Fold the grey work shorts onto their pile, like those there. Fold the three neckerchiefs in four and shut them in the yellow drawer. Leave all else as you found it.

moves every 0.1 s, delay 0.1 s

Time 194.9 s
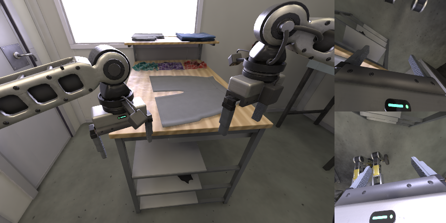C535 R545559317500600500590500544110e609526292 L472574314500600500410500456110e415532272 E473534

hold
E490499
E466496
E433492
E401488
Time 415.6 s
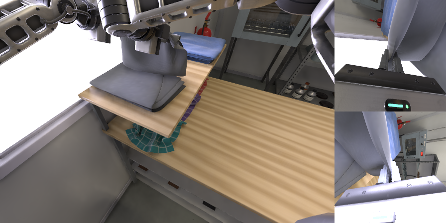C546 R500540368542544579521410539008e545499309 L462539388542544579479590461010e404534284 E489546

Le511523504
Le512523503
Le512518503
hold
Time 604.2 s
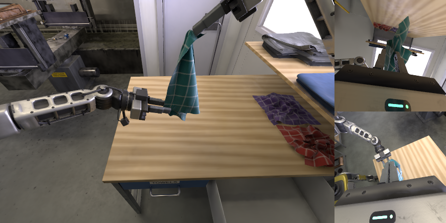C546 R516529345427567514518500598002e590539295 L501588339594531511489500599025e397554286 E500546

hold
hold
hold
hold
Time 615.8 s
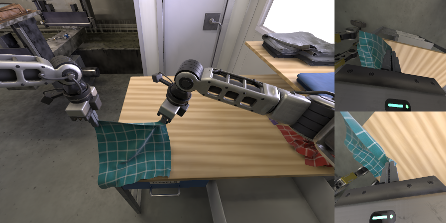C546 R495599334469594515545500589002e578556296 L434603332500600500498500600002e388521281 E500546

R500512522 L499512522
R499512522 L500512522
R499512522 L500512522
R499512522 L499512522500500500500
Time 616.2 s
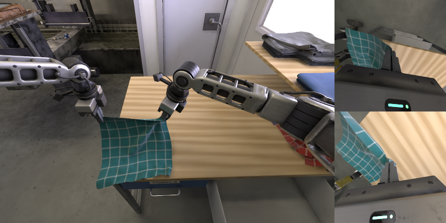C546 R495605343469594515545500589002e574557297 L433608342500600500498500600002e393525287 E500546

R500512522 L499512522
R499511520e488498503 L499511520
R500509517 L499509517
R500506513 L499507513
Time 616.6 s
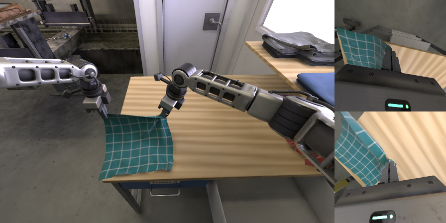C546 R495610352469594515545500589002e569558298 L433613351500600500498500600002e400529292 E500546

R500505509 L500505509
R500502505 L500503505
hold
hold
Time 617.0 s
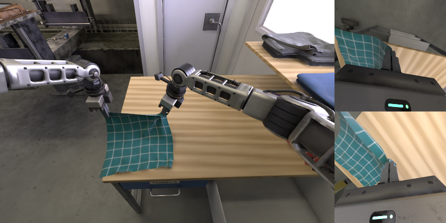C546 R495612355469594515545500589002e566558299 L433615354500600500498500600002e403532295 E500546

R500500500
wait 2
R498500501 L498500503
R497501503 L497500506
R495501506 L495500510
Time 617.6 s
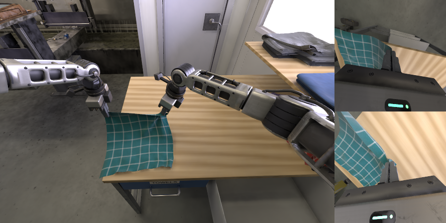C546 R494612356469594516545500589002e565558299 L433615355500600500498500600002e403532295 E500546

R494501507 L494501513
R494501508 L494501515
R494501507 L494501514
R495501506 L495500512
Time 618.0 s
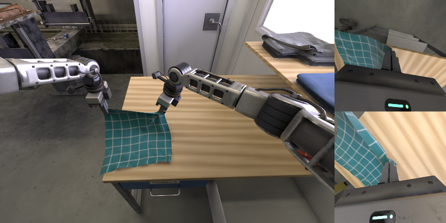C546 R492613359469594515545500589002e561557300 L430615360500600500498500600002e407534297 E500546

R496501504 L496500508
R498501503 L498500504
L499500502
hold
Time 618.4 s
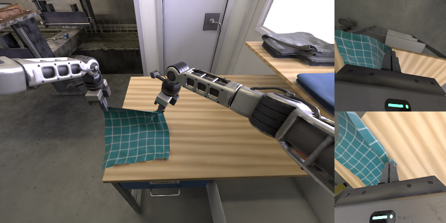C546 R490613360469594515545500589002e558557300 L429615363500600500498500600002e410535298 E500546

L500500500
hold
R500500499
R501500497 L500500497
R501500495500501501500 L500500493501500500500
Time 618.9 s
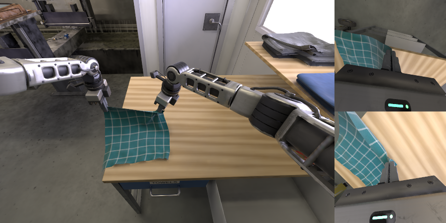C546 R490613360469594516545500589002e558557300 L429615363500600500498500600002e410536298 E500546

R501500492 L501500487502500500500
R501500490501501501500 L501500482502500500500
R502500487501502501500 L502500479502499500500
R502500484501502502500 L502500477503499500500
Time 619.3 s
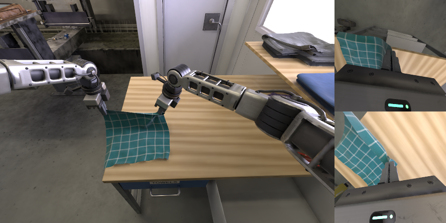C546 R491613356468593517546500589002e562558299 L429616357500600503498497600002e404533295 E500546

R502500483501502502500 L502501476503499500500
R502500482501502502500 L502501476503499500500
R502501482501502502500 L503502476503500500500e486491488
R502503482501502502500 L503503476503500500500
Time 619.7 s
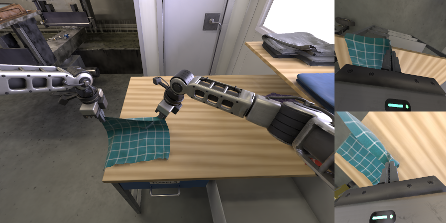C546 R492613349466592520549499587002e569561297 L430616347499600508496492600002e395530289 E500546

R502505481501502503500e516505493 L503505476503499500500
R502506480501502503500 L502507476503499500500
R503509480501502502500 L502508476503499500500e486505486
R503510480501502502500 L502508477503499500500e485511485
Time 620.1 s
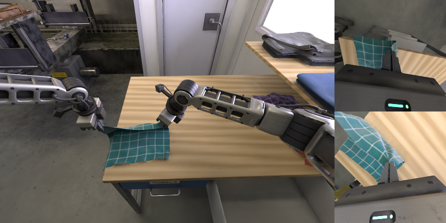C546 R493615341463590523552500586002e575563294 L431618337499599513495487599002e390528284 E500546

R502511481501503503500 L502509478504499500500
R502512481502503503500 L503510479504499499500
R502514481502502503500e506507494 L503512480504499500500e490513487
R503515481502502502500e510512488 L502513481504499500500e490518486
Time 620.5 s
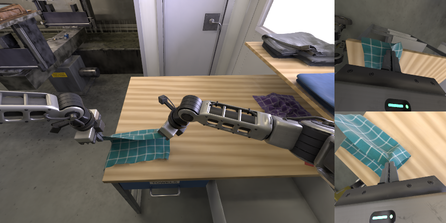C546 R493620332461588526555500583002e580568289 L432622327500598518494482598002e384531278 E500546

R502516482502503503500e509515485 L502514481504499500500e491517486
R502519482501503503500 L503514482504499500500e494515489
R502519485501503503500 L503516484504499500500e495515490
R502520486501503502500 L502518485504500500500e496516490
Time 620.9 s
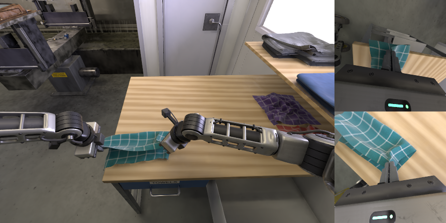C546 R494627325459586530558500581002e584573284 L433628320499597524492476597002e381538273 E500546

R501518488502502502500 L501517487504500499500e497516490
R501516490 L501516489503499500500e497515491
R501513493501501501500 L501512492502499500500e499513493
R501509496 L501509495e500509496
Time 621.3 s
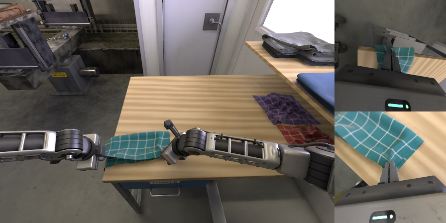C546 R495635320457584533561500580002e586578278 L434636314499596529491471595002e379546268 E500546

R500505498500501501500 Le500506497
R500502500
L500500500
hold
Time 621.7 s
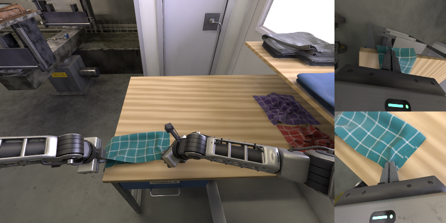C546 R495636319457584533561500579002e586579277 L434637313499596529491471595002e379548268 E500546

hold
R500499500500500500522 L500499500500500500522
L500497500
hold
hold
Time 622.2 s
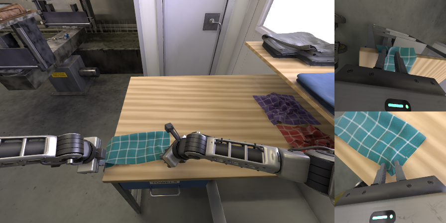C546 R495636319457584533561500579024e586579277 L434636313499596529491471595024e379548267 E500546

hold
R502495498500500500504 L499495495500500500504
R504489496500500500509 L498489490500501500509
R507484495 L496486490500504499500
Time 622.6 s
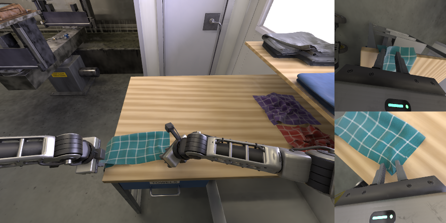C546 R496635319457584533561500579033e586579277 L434635312499596529491471595033e379547267 E500546

R508482493500500500504 L495486492499508497504
R510482492 L492487495498512495500
R511482490500500500503 L489489496497515494504
R514485490 L488492498498517494500
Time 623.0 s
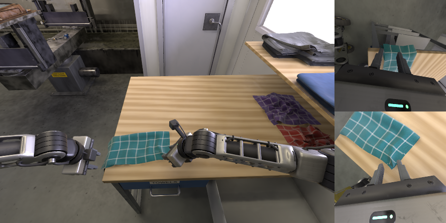C546 R499627316457584534561500579040e591576276 L431629309508596527503473596041e374543260 E500546

R516490491501499500500 L489496499499517494504
R519493492503499500500 L489499502500517494500
R522495492504499500500 L488500504502517493503
R526496493503499500500 L488501507503517493500
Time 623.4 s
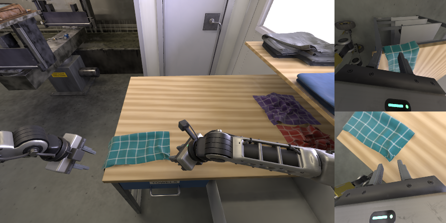C546 R507623312457583536561498579040e598573272 L426627309523595522524473593048e371539252 E500546

R528496494504499500500 L488502508502518493503
R529497494504499500500 L488503510502518494500
R529498493504499500500 L490503510502517493503
R528498493504499500500 L493504509502517493500
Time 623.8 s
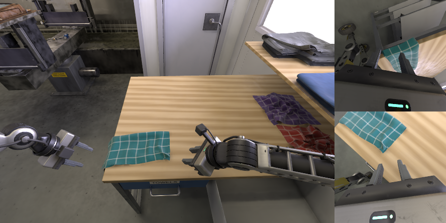C546 R519621309456581540559493580040e609567264 L420628313537591517543466584054e370538250 E500546

R526499493504499500500 L496504507503517493500
R524499494504498499500 L499503507507515493500
R521500493504497498503 L501504506510512492500
R520500493505497498500 L502504506512510492500
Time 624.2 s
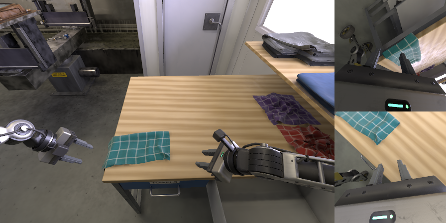C546 R529621306456578543557488581040e617560255 L419630316550585514556456570054e371540253 E500546

R519500493506497497500 L503505506513509491503
R519501493506497497500 L503506506514509491500
R518501493505497497500 L502507506514508492504
R517501493505497498500 L502507506514508492500
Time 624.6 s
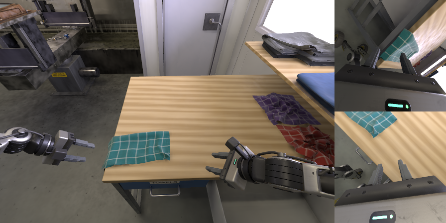C546 R538621303457577548553479582043e622554248 L420632319563575522557437552058e372544253 E500546

R516501493505497498504 L503507505514508491500
R516501493506497497500 L503508504515508491500
R515501493506497497503 L504508504515509491500
R514502493505497497500 L504509504514509492500
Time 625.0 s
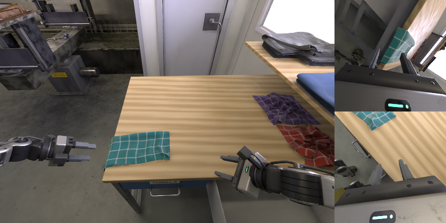C546 R545621299457574552548470582049e625549241 L421636321575560527553421531058e374551253 E500546

R513503493505497497500 L504509503514508492503
R511503493505498498500 L504509502513507492500
R509502494504498498500 L504508501511506493500
R507502496503498499500 L503506500508505495500
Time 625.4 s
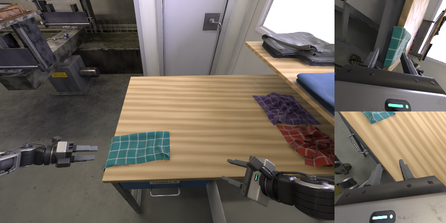C546 R550622296458572556544462582049e626544237 L423639322585545529545411509061e379561256 E500546

R504502497502499499500 L502504500506503497500
L501503500
R500500500501500500500
L500500500500500500500
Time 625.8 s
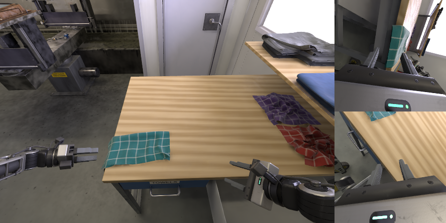C546 R551623295458571557542460581049e627543236 L424641322587540528541409501061e382567257 E500546

R500500500500500500500
hold
hold
R495500503499501500500
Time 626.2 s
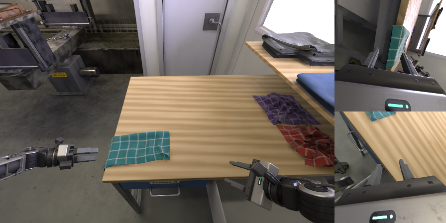C546 R551623295458571557542459581049e627543236 L424641322587540528541409501061e382567257 E500546

R489500507497502500500
R481501513495502501500 L500500501
R475501516493503501500
R468501519492504501500e487527532
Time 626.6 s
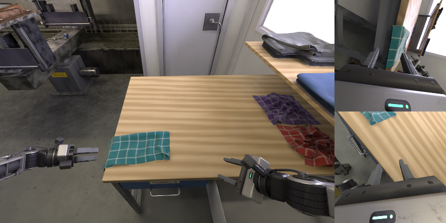C546 R545623299459573554545464582049e625548239 L424641322587540528541409501061e382567257 E500546

R464501520491504501500
R462500521491504501500
R462501520491505502500
R463501520491505502500
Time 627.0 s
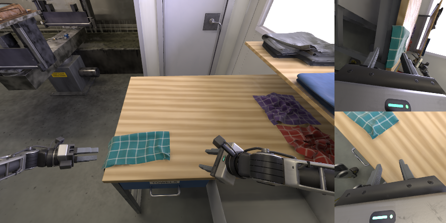C546 R530623308461579547550476583049e618560254 L424641322587540528541409501061e382567257 E500546

R463501520490505501500
R462500519491504501500
R461500518492504501500
R459502519493504500500
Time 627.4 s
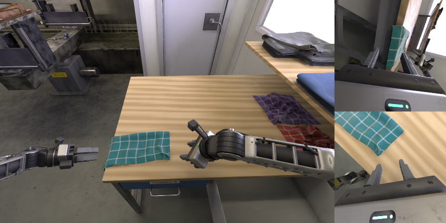C546 R514624316462584538556488582049e604569269 L424641322587540528541409501061e382566257 E500546

R456504520493503499500e455510532
R454507519494503499500e452507529
R455509518495503499500
R461512516495503499500
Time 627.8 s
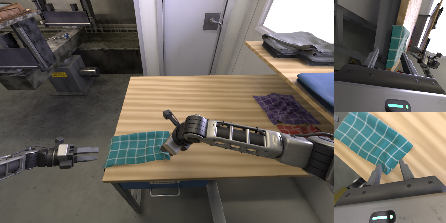C546 R495626325464588531560496580049e585573282 L424641322587540528541409501061e382567257 E500546

R469514513495502498500
R479518508496502499500
R488521504
R495521502
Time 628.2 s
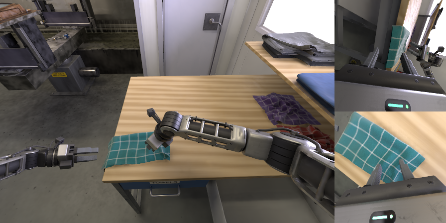C546 R483633330467591526563500578049e569576288 L424641322587540528541409501061e382567257 E500546

R498518501
R500511500
hold
hold
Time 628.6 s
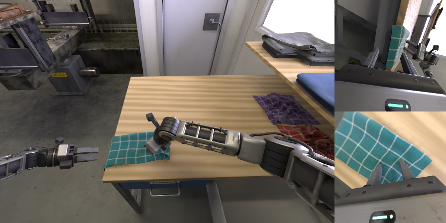C546 R482638330467590527563500578049e566578287 L424641322587540528541409501061e382567257 E500546

R503502500
R505502500
R507502500
R508502500
R508502500
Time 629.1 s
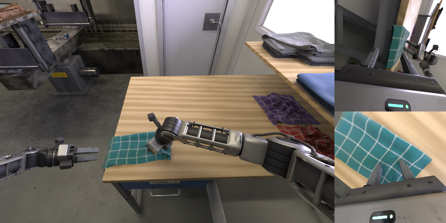C546 R484638330466590527563500578049e567578286 L424641322587540528541409501061e382567257 E500546

R507502500
R505502500 L500500500
hold
hold
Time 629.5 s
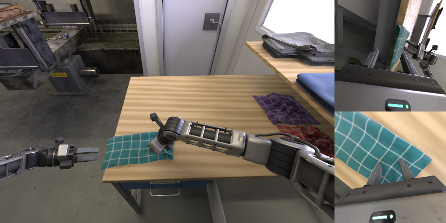C546 R485638330466590527563500578049e569578286 L424641322587540528541409501061e382567257 E500546

hold
L502500500
L504500500500501500497
L506500500
L508500500
L509500499
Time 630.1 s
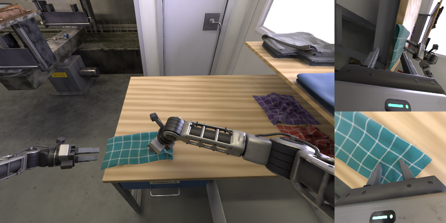C546 R485638330466590527563500578049e569578286 L425641322588540528541409500061e382567257 E500546

L510500499
L511500500
L511500500
L510500501
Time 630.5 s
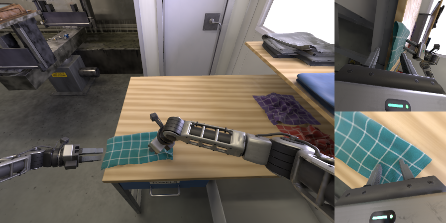C546 R485638330466590527563500578049e569578286 L429641322588540528541409500058e382567257 E500546

L510500501500500500496
L511500501
R501502499 L510500500500500500492e500498503
R499502499 L509499502
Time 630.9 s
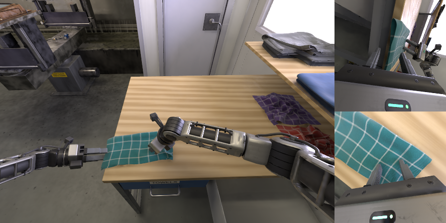C546 R485638330466590527563500578049e569578286 L434641322588540528541409500054e382567257 E500546

R497502499 L507498504500500500465
R497502499 L502498502
R498502500 L496497501
hold
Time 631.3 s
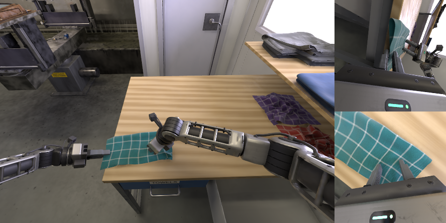C546 R484638330467590527563500578049e568578286 L436640323588540528541409500011e382566258 E500546

hold
hold
L499501500500499500489
hold
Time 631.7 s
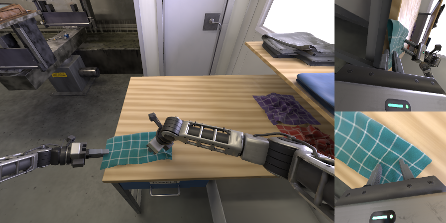C546 R484638330467590527563500578049e568578286 L436640323588540528541409500010e382566258 E500546

hold
hold
hold
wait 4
L499499500499500503500
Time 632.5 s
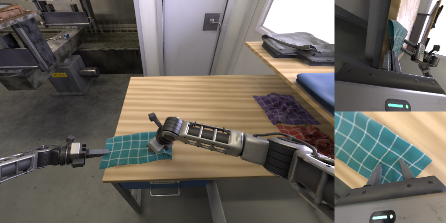C546 R484638330467590527563500578049e568578286 L436639323588539528540408500002e382566258 E500546

L501494500499500505500
L504487500500500507500
L508481500500500508500
L510477501500500510500
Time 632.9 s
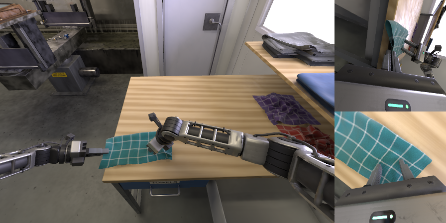C546 R484638330467590527563500578049e568578286 L437635323584545528547412501002e378559256 E500546

R500501499 L513476501499501511500
L515477502499501512500
L517478502499500513500
L519479503499500513500
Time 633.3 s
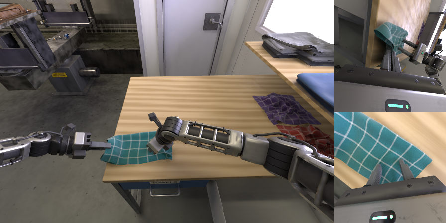C546 R484638330467590527563500578049e568578286 L442626323577558527560420501002e375551256 E500546

R500500500 L520481503499500513500
L520484503499500513500
R502497499 L519486503500500513500e508474525
R508490496 L518487503500500514500e511474527
